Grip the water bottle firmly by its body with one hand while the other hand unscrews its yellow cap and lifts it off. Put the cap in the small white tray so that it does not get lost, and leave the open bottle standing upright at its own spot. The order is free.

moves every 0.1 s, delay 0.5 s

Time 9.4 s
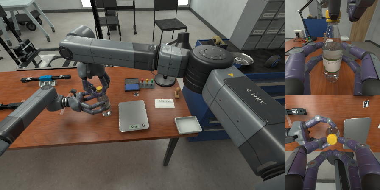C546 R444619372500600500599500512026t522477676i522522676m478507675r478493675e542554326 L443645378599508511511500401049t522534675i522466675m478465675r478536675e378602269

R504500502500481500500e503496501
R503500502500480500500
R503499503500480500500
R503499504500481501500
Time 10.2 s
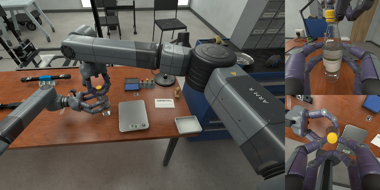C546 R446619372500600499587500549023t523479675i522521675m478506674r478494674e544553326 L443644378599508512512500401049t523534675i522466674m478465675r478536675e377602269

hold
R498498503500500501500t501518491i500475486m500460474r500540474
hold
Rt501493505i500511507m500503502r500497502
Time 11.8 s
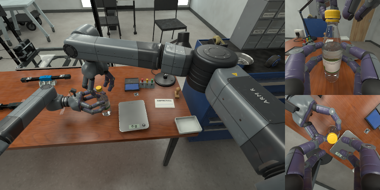C546 R447619374499600499571501570048t522467676i522534676m478533676r478467676e545554327 L443644378599509511511500401048t523532675i522465675m478464675r478535675e377602269

R495500499500525500500
R496501500500519500500e495497500
R498501500500511500500
R499500500500504500500
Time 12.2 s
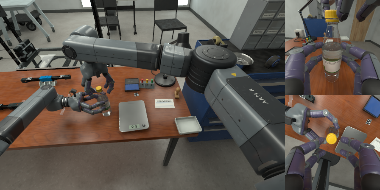C546 R446620373499600500588501547046t522467676i522533676m478533676r478467676e544554326 L443645378599509511511500401048t523532675i522465675m478464675r478535675e378602269

hold
hold
R499500501
R498500502t500504500i500496500m500495500r500505500
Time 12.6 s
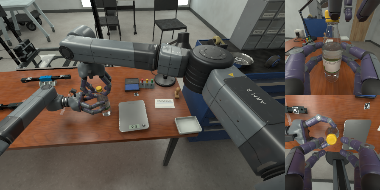C546 R444619372499600500599501513046t522467676i522533676m478533676r478467676e542554326 L443645378599509511511500401048t523532675i522465675m478464675r478535675e378602269

Rt500505500i500495500m500494500
Rt500505500i500495500r500506500
Rt500505500i500495500m500494500r500506500
Rt500505500i500495500m500494500r500506500
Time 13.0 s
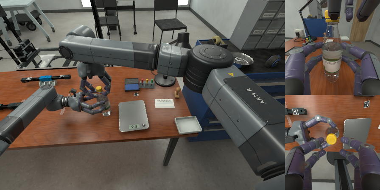C546 R443619372499600500599501513046t522467676i522533676m478533676r478467676e542554326 L443645378599509511511500401048t523532675i522465675m478464675r478535675e377602269

Rt500505500i500495500m500494500r500506500
Rt500502500i500495500m500494500r500506500
Rt500499500i500499500m500494500r500506500
Rm500494500r500506500
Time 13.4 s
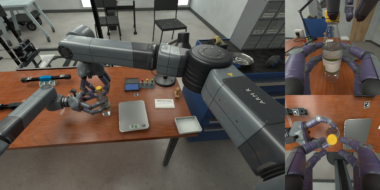C546 R443619373499600500599501513035t522473676i522527676m478526676r478474676e541554326 L443645378599509511511500401048t523532675i522465675m478464675r478535675e377602269

Rm500494500r500506500
Rm500494500r500506500
Rm500494500r500506500
Rm500494500r500506500
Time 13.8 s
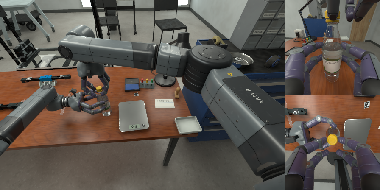C546 R443619373499600500599501513029t522476676i522524676m478519676r478481676e542554326 L443645378599509511511500401048t523532675i522465675m478464675r478535675e378602269

Rm500494500r500506500
Rt500507498i500491497m500491496r500508496
Rt500519493i500474490m500477487r500523487
Rt500529487i500460480m500464475r500536475
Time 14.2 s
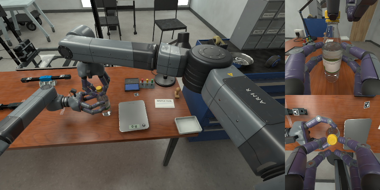C546 R443619373499600500599501513030t522475676i522524676m478513676r478487676e542554326 L443645378599509511511500401048t523532675i522465675m478464675r478535675e377602269

Rt500530485i500458477m500462473r500539473
Rt500531485i500458477m500462474
hold
Rt500530486
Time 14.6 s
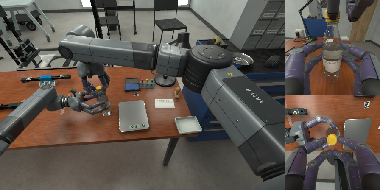C546 R443619373499600500599501513027t522476676i522522676m478507676r478492676e542554326 L443645378599509511511500401048t523532675i522465675m478464675r478535675e377602269

hold
hold
hold
hold
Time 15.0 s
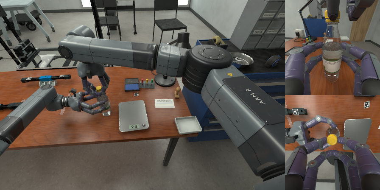C546 R443619373500600500599501513024t522478675i522521675m478506674r478494674e541554326 L443645378599509511511500401048t523532675i522465675m478464675r478535675e377602269

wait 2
R501499502500493500500
R502499502500486500500
R503499502500483500500
R504499502500481500500
R504499502500480500500
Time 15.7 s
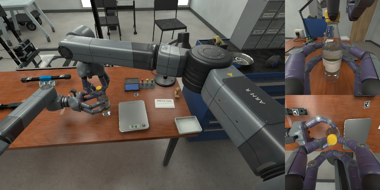C546 R443619373500600500599500513024t522478675i522521675m478506674r478494674e541554326 L443645378599509511511500401048t523532675i522465675m478464675r478535675e377602269

R503499503501480500500
R503499503501480501500e502497502
R503499502500481501500
R503499503500482500500
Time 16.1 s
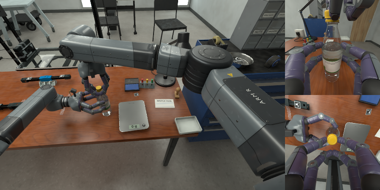C546 R444619373500600499593500536024t523478675i522521675m478506674r478494674e542554326 L443645378599509512512500401048t523532675i522465675m478464675r478535675e377602269

R502499503500484500500 Lt499471489m500543484r500458484
R501499501500490500500
hold
hold
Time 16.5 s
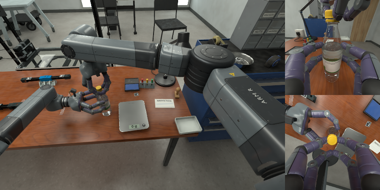C546 R446619374500600500581500559024t523478675i522521675m478506674r478494674e543554326 L443644378599509512512500401048t523532675i522465674m478464675r478535675e377602268

R501499502500490501500
R502499503500482501500i501458477
R503499504500481500500i501458477
R502499504501481500500i502458477e502496500
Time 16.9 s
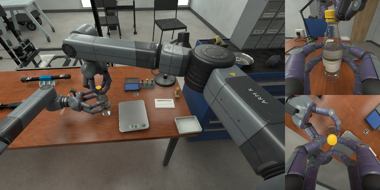C546 R446619374500600499570500572024t524478675i522521675m478506674r478494674e543554326 L443644378599509512512500401048t523533675i522465674m478464675r478535675e377602268

R502499504501480500500i502458477
R502499503500482500500i502458477
R501499502500490501500i502458477
R500499501500497501500i502458477
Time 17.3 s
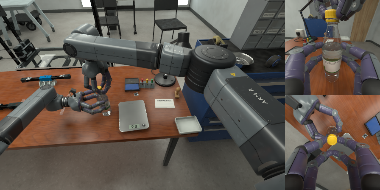C546 R447619375500600499554501584024t523478675i522521675m478506674r478494674e544554326 L443644378599509512512500401048t523532675i522466675m478465675r478535675e377602268

Ri502458477
Ri502458477
R500499501500498500500i502458477
R501499503500487500500i502458477
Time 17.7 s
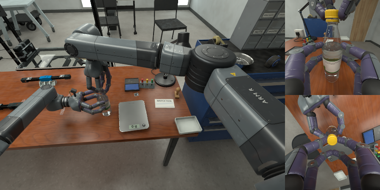C546 R448619376500600500533500595024t522478675i522521675m478506674r478494674e544554326 L443645378599509511512500401047t522532675i522466675m478465675r478535675e377602269

R501499505500475500500i502458477
R500499507501465500500i502458477e496497500
R499499509501458500500i502458477e496495499
R498499509500455501500i502458477
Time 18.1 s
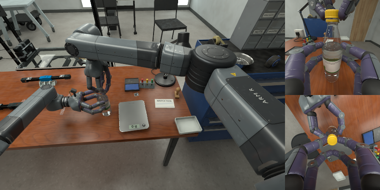C546 R448619377500600499530501595024t522478675i522521675m478506674r478494674e544554326 L443645378599509511511500401047t522532675i522466675m478465675r478535675e378602269

R497499508500455501500i502458477
R495498507501455500500i502458477
R494498507501454500500i502457477e489498498
R493499506500453500500i502457477e489496498
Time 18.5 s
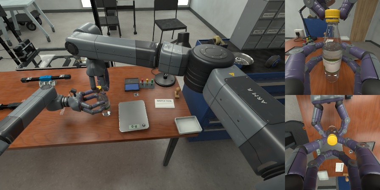C546 R448619379500600500489500599024t522478675i522521675m478506674r478494674e543554326 L443645378599509511511500401047t522532675i522466675m478465675r478535675e377602269

R492498504500453501500i502457477e489497498
R491498503500453501500i502457477
R491499501501452501500i502457476
R491498499501452501500i502457476
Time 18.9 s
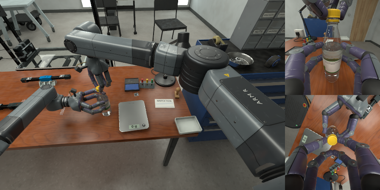C546 R446619382500600500421500562024t522478675i522521675m478506674r478494674e538554325 L443645378599509511511500401047t522532675i522466675m478465675r478535675e377602269

R492498498500452500500i502457476e492498498
R492499497500452500500i502457476e493496498
R492498495500450500500i502457476e496498499
R494498493500449500500i502457476e499499500
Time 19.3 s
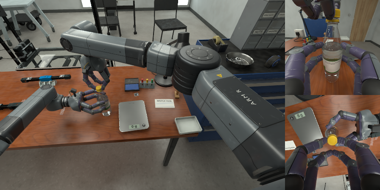C546 R442619384500600500400500493024t522478675i522521675m478506674r478494674e533554324 L443645378599509511511500401047t522532675i522466674m478465675r478535675e378602269

R496499492500448500500i502457476e502499501
R498498491500448500500i502457476e504499501
R500498491500448500500i502457476e506500502
R501499491500448500500i502457476e507500502
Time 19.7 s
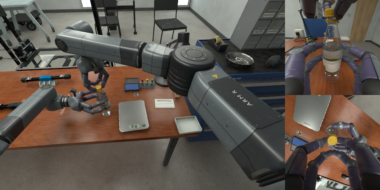C546 R438619382500600500432500427024t522479675i522522675m478506674r478494674e529553323 L443645378599509511511500401047t522532675i522466675m478465675r478535675e378602269

R503498491500448500500i502457476e508499503
R505498492500448500500i502457476e510499503 Lt500471488i499541484m499542484r499459484
R506499493500453500500i502457476e510499503
R505500495500460500500i502457476
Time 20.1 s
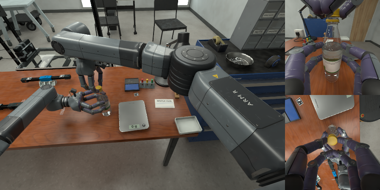C546 R437619378499600500505500400024t522479675i522522675m478506674r478494674e531553323 L443645378599509511511500401047t522532675i522466675m478465675r478535675e378602269

R503498497500474500500i502457476
R501495499i502457476
R500496500i502457476
Ri502457476
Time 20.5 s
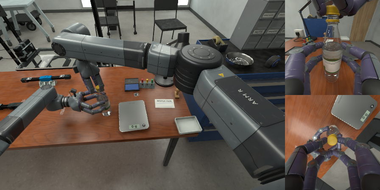C546 R439618374499600500573500432024t522479675i522522675m478506674r478494674e536553325 L443645378599509511511500401047t523532675i522466675m478465675r478535675e378602269

Ri502457476
Ri502457476
Ri502457476
R500500500500499500500i503457476
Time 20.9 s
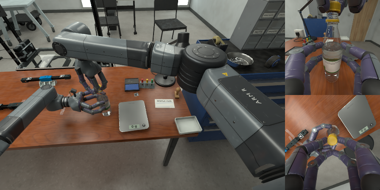C546 R440617374499600500587501451024t522479675i522522675m478506674r478494674e537553325 L443645378599509511511500401047t523532674i522466675m478465675r478535674e378602269

R500497500500501500500i503457476 Lt500481494i499528492m499529492r499472492
R501491501500506500500i503457476 Lt500495499i500507499m500507499r500493499
R507486500500511500500i503457476 Lt500501500i500499500m500499500r500501500
R521487497500517500500i503457476 Lt500502500i500498500m500498500r500502500
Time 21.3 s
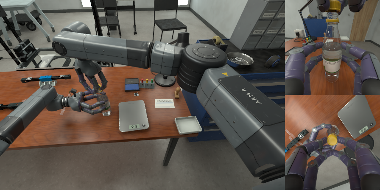C546 R440617374499600500587500450024t522479675i522522675m478506674r478494674e537553325 L443645378599509511511500401047t523532674i522466675m478465675r478535674e378602269

R536492496500522500500t500529486i503457476e540494506 Lt500502500i500498500m500498500r500502500
R547498495499524500500i503457476e548495505 Lt500504500i500497500m500497500r500503500
R551502493499525500500i503457476 Lt499515500i500487500m500487500r500514501
R552504492499525500500i503457476 Lt499526500i500476500m500478500r500524501
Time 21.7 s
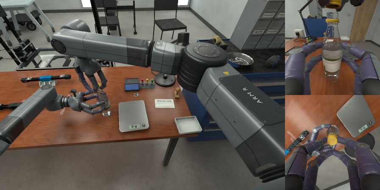C546 R441613373499600500582500443024t522479675i522522675m478506674r478494674e539551325 L443645378599509511511500401052t523534675i522464675m478463675r478537675e378602269

R552504492499525499500i503457476 L497499499t499520500i500482500m500483500r500517500
R552504492498526499500i503457476 L489498498t500508500r500508500e497494501
R552504492498526500500i503457476 L478497497m500498500
R552505493499525500500i503457476e546499486 L467495497
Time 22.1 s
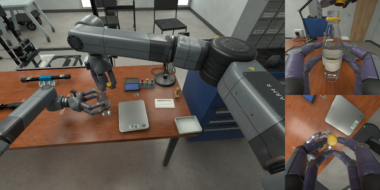C546 R459611371499600501557501418024t522479675i522521675m478506674r478494674e560550327 L443645377599509511511500401065t523542675i522458675m478457676r478543675e378602269

R551506492499525499500i503457476 L461493495
R551507492499526499500i503457476 L458490495
R551510492499526499500i503457476 L460489495
R551513493499525499500i503457476 L470491496
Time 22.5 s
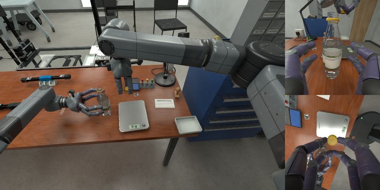C546 R480613367499600500526501403024t522479675i522521675m478506674r478494674e577551325 L439645377599509511511500401101t522561676i522440676m478441676r478560676e377601269

R550516493499525499500i503457476 L480493498
R548519493499525500500i503457476e534504473 L490497499
R547522493499525500500i503457476e531504472
R546524493499525499500i503457476e528506472
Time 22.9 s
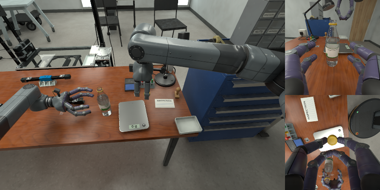C546 R505616364499600501482500402024t522478675i522521675m478506674r478494674e603553314 L420641375599509511511500401101t522560676i522440675m478440676r478560676e374597268

R544527493499525499500i503457476e527506471 L501500500
R542530494499525499500i503457476e523507472 Le498499500
R540531495500525499500i503457476e520508473
R538534494500525500500i503457476e517504475
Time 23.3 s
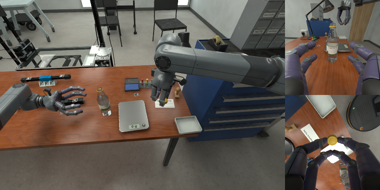C546 R524623361499600500450500414024t522478675i522521675m478506674r478494674e615555305 L414639374599509511511500401101t522560676i522440675m478440676r478560676e373596268

R537536494500525500500i503457476e515506476
R533535495500524499500i503457476
R528534495500521499500i503457476
R522527497500516500500i503457476
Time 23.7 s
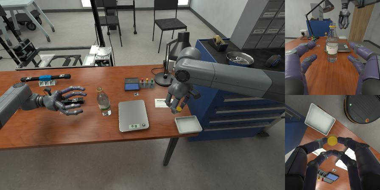C546 R543636358500600499420499439024t522478675i522521675m478506674r478494674e627558292 L414639374599508511511500401101t522560676i522440675m478440676r478560676e373596268

R514518498500511500500i503457476
R507509499501506500500i503456476
Ri503456476
Ri503457476
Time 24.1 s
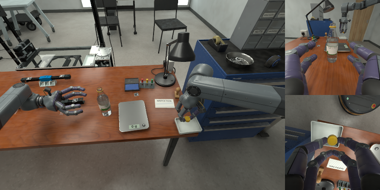C546 R560653355500600499403500477024t522478675i522521675m478506674r478494674e634561280 L414639374599509511511500401101t522560676i522440675m478440676r478560676e373595269

Ri503457476
R500500500i503456476
R500503499i503456476
R500508499i503456476
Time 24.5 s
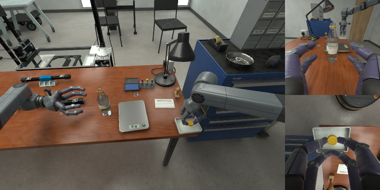C546 R564658355499600500401499487024t522478675i522521675m478506674r478494674e635562278 L414639374599509511511500401101t522560676i522440675m478440676r478560676e373595269

R500512500i503456475
R500514500i503456475
R500515500500500499500i503456476
R500514500i503457476
R500511499i503456476
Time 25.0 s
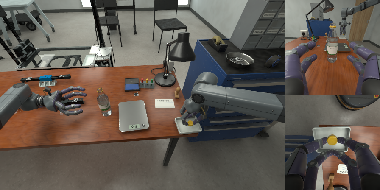C546 R564659355499600500401499487024t522478675i522521675m478506674r478494674e635563278 L414639374599509511511500401101t522560676i522440675m478440676r478560676e373595269

R500507499i503456476
Ri503456475
Ri503456475
Ri503456476
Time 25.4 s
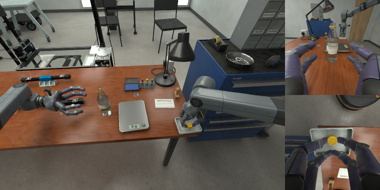C546 R564666355500600500401500487024t522478675i522521675m478506674r478494674e634565280 L414639374599509511511500401101t522560676i522440675m478440676r478560676e373595269

Ri503457476
Rt499529487i503457476
Ri503456476
R500501500i503456476
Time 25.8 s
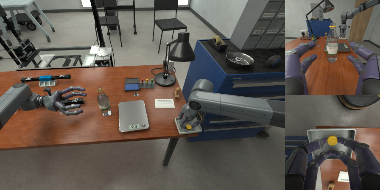C546 R564668354500600500401500487024t522478675i522521675m478506674r478494674e634565280 L414639374599509511511500401101t522560676i522440675m478440676r478560676e373595269

Ri503456475
Ri503457476
Ri503457476
Ri503457476
Rt501526488i503460479m500465477r500535477
Rt500512496i501481493m500483492r500517492
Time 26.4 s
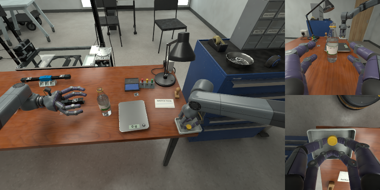C546 R564668355500600500401500487024t521478675i522521675m478506674r478494674e634565280 L414639374599509511511500401101t522560676i522440675m478440676r478560676e373595269

Rt500499500i500500501m500500501r500500501
Rt499498500i500502500m500501500r500499500
Rt500498499i500503500m500502499r500498499
Rt500498500i500504500m500503499r500497499
R500501499t501491500i500510500m500515500r500485500
Rt501489501i500513501m500520501r500481501
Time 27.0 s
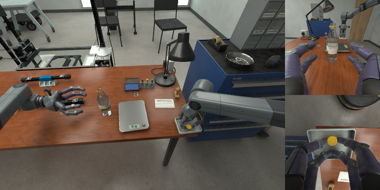C546 R564668355500600500401500487025t521477676i522521675m478506675r478493675e634565280 L414639374599509511511500401101t522560676i522440675m478440676r478560676e373595269

Rt501489500i500513501m500517501r500483501
Rt501492500i500510501
Rt500498500i500508501m500504500
Rt500505500m500502500
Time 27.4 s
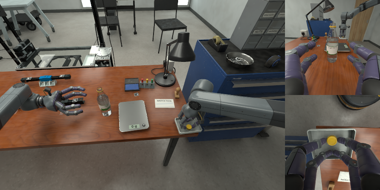C546 R564668354500600500401500487034t521472675i522525675m478512675r478487675e634565280 L414639374599509511511500401101t522560676i522440675m478440676r478560676e373595269

Rt500508500
Rt500507500
Ri500503501
Ri500502501
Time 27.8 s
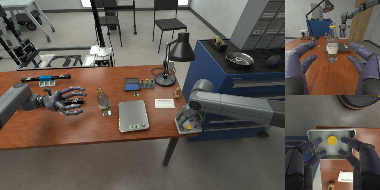C546 R564668354500600500401500487055t522461676i522535675m478529676r478471676e634565280 L414639374599509511511500401101t522560676i522440675m478440676r478560676e373595269

Ri500501501
R500496500i500500501
R500489500i500499501
R500479501i500496500
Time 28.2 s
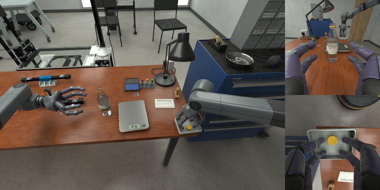C546 R564668354500600500401500487049t522470676i522537676m478530676r478470676e634565280 L414639374599509511511500401101t522560676i522440675m478440676r478560676e373595269

R500470500i500493499
R500466500e504488495
R500467500
R500472500i500498500
R500479500
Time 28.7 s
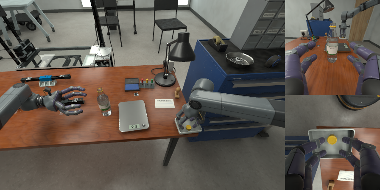C546 R564665354500600500401500487048t522470676i522537677m478530676r478470676e634564279 L414639374599509511511500401101t522560676i522440675m478440676r478560676e373595268

R499487501
R500496500
hold
hold
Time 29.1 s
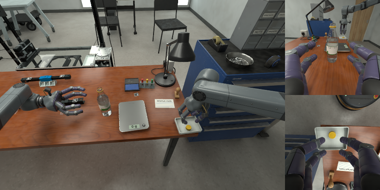C546 R564651354500600500401500487042t522470676i522531676m478530676r478470676e636560276 L414639374599509511511500401101t522560676i522440675m478440676r478560676e373596269

hold
hold
hold
hold
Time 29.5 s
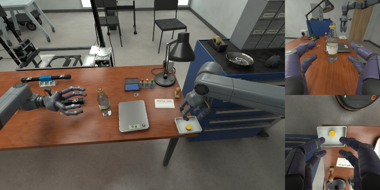C546 R564646354500600500401500487041t522470676i522530676m478530676r478470676e636559276 L414639374599509511511500401101t522560676i522440675m478440676r478560676e373595269

hold
hold
hold
hold
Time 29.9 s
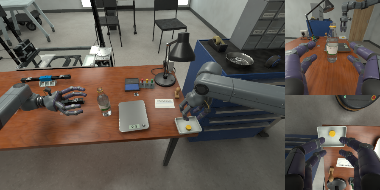C546 R564646354500600500401500487041t522470676i522530676m478530676r478470676e636559276 L414639374599509511511500401101t522560676i522440675m478440676r478560676e373595269

hold
hold
hold
hold
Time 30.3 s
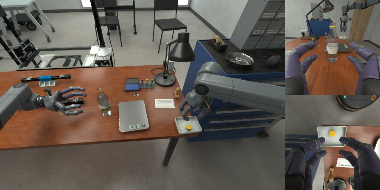C546 R564646354500600500401500487041t522470676i522530676m478530676r478470676e636559276 L414639374599509511511500401101t522560676i522440675m478440676r478560676e373595269

done
